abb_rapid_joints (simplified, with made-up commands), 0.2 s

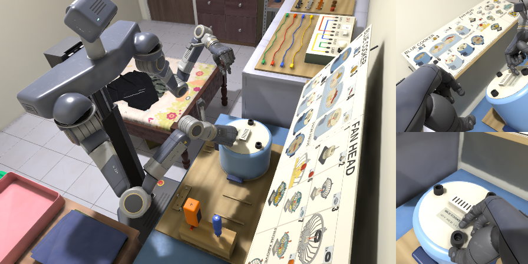R joints 19 56 -70 100 46 -67 59, 461 103 190, -17 48 -86, 94 34 0, 22, tips 15 21 124, 15 71 126, 7 44 69, -10 41 59, -22 40 54. L joints 89 37 -25 110 101 -98 -39, 364 360 313, 50 -36 -79, -64 46 -62, 22, tips 15 -21 124, 15 -73 126, 7 -44 74, -10 -40 66, -21 -40 59. Torso joints 592. Base. Camera 758 -603 1003, -37 60 -71, 90 42 -10
T_ROB_R: MoveAbsJ [19.3,56.4,-70.4,99.9,46.3,-66.6,58.8], v10, fine, tool0;
T_ROB_R: g_MoveTo 22.0;
T_ROB_R: Set_thumb [15.1,20.8,124.2];
T_ROB_R: Set_index [15.4,71.4,125.7];
T_ROB_R: Set_middle [6.6,44.1,68.6];
T_ROB_R: Set_ring [-9.8,40.8,59.3];
T_ROB_R: Set_little [-22.1,40.4,54.1];
T_ROB_L: MoveAbsJ [88.8,36.5,-25.3,110.3,100.6,-98.2,-38.9], v10, fine, tool0;
T_ROB_L: g_MoveTo 22.4;
T_ROB_L: Set_thumb [15.4,-20.9,124.4];
T_ROB_L: Set_index [15.1,-72.8,125.6];
T_ROB_L: Set_middle [6.6,-43.8,74.4];
T_ROB_L: Set_ring [-10.0,-40.4,65.9];
T_ROB_L: Set_little [-21.3,-39.6,59.1];
Set_torso [592.0];
Set_base [0.0,0.0,0.0];

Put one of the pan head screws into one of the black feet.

T_ROB_R: g_MoveTo 20.9;
T_ROB_R: Set_thumb [15.2,21.8,124.2];
T_ROB_R: Set_index [15.4,71.8,125.7];
T_ROB_R: Set_middle [6.6,43.1,73.6];
T_ROB_R: Set_ring [-9.8,40.6,60.8];
T_ROB_R: Set_little [-22.1,40.4,57.1];
T_ROB_L: g_MoveTo 22.7;
T_ROB_L: Set_thumb [15.9,-20.9,124.4];
T_ROB_L: Set_index [14.9,-72.7,125.6];
T_ROB_L: Set_middle [6.5,-43.9,74.6];
T_ROB_L: Set_ring [-10.1,-40.3,65.4];
T_ROB_L: Set_little [-21.0,-39.6,59.1];
Set_base [-0.1,-0.1,0.0];
